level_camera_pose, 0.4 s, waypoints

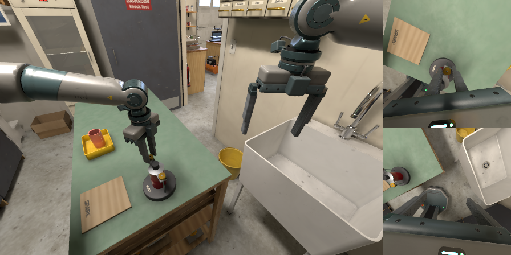R 218 255 331, 0 100 0, 100 0 -7, 128. L -162 440 401, 0 100 0, 39 0 92, 31. Base. Camera 1436, 0 60 80, 100 0 0
R555564333500600500600500493128 L459610350500600500539500592031 B500500500

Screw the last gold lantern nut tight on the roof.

L459610350500600500570500572019
